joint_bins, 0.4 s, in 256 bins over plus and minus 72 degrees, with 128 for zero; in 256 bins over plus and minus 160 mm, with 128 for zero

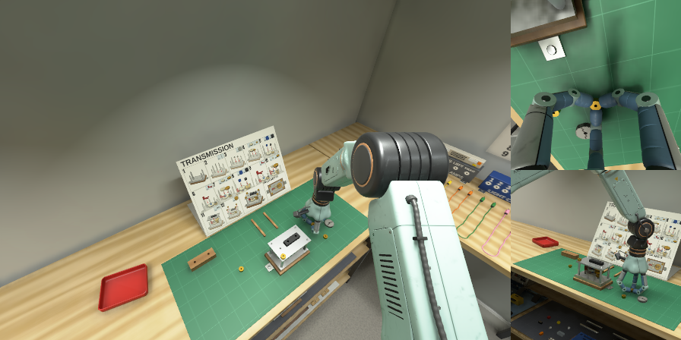R joints 8 45 91 2 37 4, 525 -76 2, 0 1 -100, 97 -24 0, 11, tips 0 -13 133, 12 7 132, -12 7 132. Torso joints 269. Base. Camera 57 201 724, 75 -8 -66, -11 -99 0

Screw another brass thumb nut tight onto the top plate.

128 122 129 128 133 95 0 128 128 128 128 128 128 128 128 128 128 128 128 128
